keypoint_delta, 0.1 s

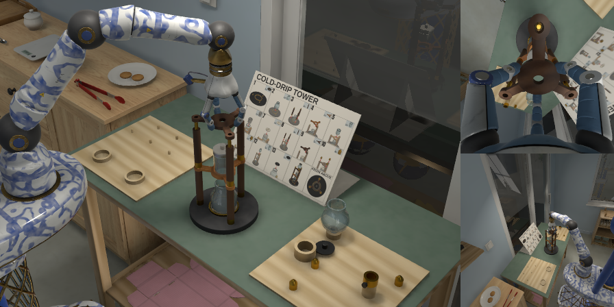R -37 926 1489, 0 100 1, 69 0 72, 62, tips 0 -39 146, 34 20 146, -34 20 146. Base. Camera 1256, -1 57 82, 100 1 0

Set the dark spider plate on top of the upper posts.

R501505500508500511488501490t500516495i478489493m521488493
